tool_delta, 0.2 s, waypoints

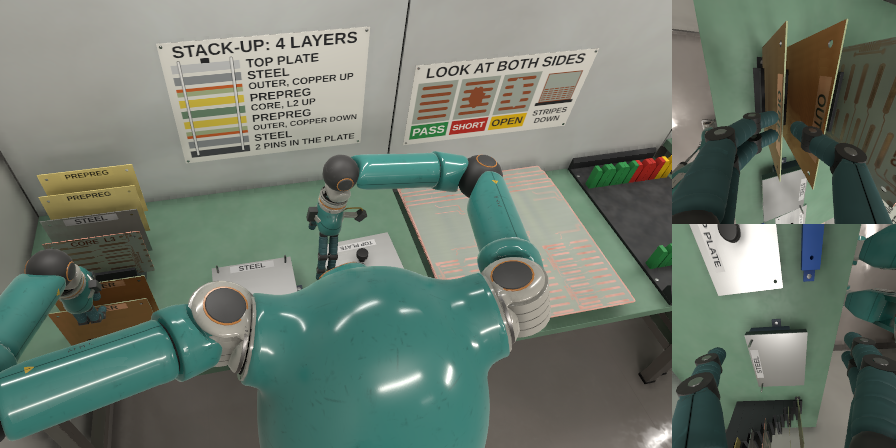R -11 929 741, -18 98 -3, 21 1 -98, 126, tips 0 -75 146, 12 74 147, -12 74 147. L -473 939 592, -7 94 33, -19 -33 92, 13, tips 0 16 145, 12 -14 147, -12 -14 147. Base. Camera 1115, 2 75 66, 100 -3 0

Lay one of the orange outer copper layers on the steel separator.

R500500500i500500500m500500500 L500496517500500500501t500500500i500500499m500500500 B500500500
